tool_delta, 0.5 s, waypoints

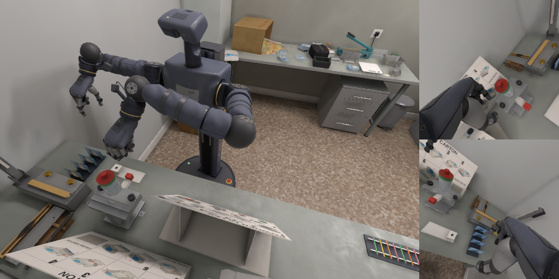R -500 499 672, 0 100 -1, -47 0 -88, 46, tips 15 5 124, 15 88 125, 6 44 74, -10 40 66, -21 39 60. L -278 486 412, 0 100 0, 62 1 79, 17, tips 15 -25 124, 15 -70 126, 7 -44 73, -10 -40 66, -22 -39 59. Base. Camera 811, 0 72 70, 100 0 0

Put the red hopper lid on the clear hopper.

R500500500500500500501t500500500i499500500m500500500r500500499l500500500 L483546500499500500499t500500500i501501500m500501501l500500500 B500500500
